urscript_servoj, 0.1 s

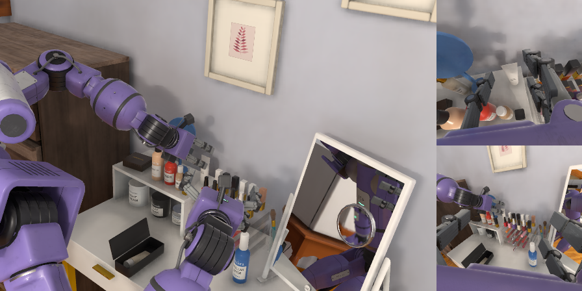R joints 10 46 71 128 -66 64 -6, 443 -399 1105, 84 54 -7, 49 -79 -36, 128. L joints 139 41 -102 97 -132 71 102, 757 -80 966, 82 1 -58, 1 -100 0, 60. Torso joints 317. Camera -274 -899 1604, 74 53 -42, 61 -79 7
servoj([0.1796, 0.7950, 1.2374, 2.2278, -1.1573, 1.1218, -0.1004]) # right
rq_move(0) # right
servoj([2.4206, 0.7092, -1.7772, 1.6873, -2.3083, 1.2328, 1.7847]) # left
rq_move(135) # left
set_torso([0.317])

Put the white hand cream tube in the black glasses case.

servoj([0.1803, 0.7929, 1.2318, 2.2268, -1.1602, 1.1212, -0.1032]) # right
servoj([2.3926, 0.6937, -1.7869, 1.6434, -2.3294, 1.1996, 1.7769]) # left
set_torso([0.318])
